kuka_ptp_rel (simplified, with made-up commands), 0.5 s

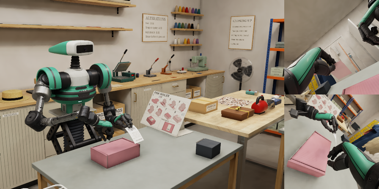R joints 42 35 -30 90 87 -81 -54, 503 -119 164, 2 19 -98, 12 97 19, 5, tips 15 37 124, 24 57 126, 6 57 125, -10 40 66, -21 39 60. L joints -3 18 -36 116 92 38 -90, 491 67 185, 91 -2 -42, -42 1 -91, 0, tips 15 -40 124, 24 -51 126, 6 -51 125, -10 -43 56, -22 -42 51. Torso joints 307. Base. Camera 1655 -1031 726, -68 70 -21, 72 70 1

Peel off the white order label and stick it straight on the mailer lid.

R: PTP_REL {A1 -1.15, A2 -0.22, A3 0.14, A4 -0.65, A5 0.14, A6 0.96, A7 -1.46}
R: GRIP(5.6)
L: PTP_REL {A1 -2.41, A2 -6.48, A3 -11.44, A4 -2.56, A5 -10.75, A6 7.18, A7 -0.56}
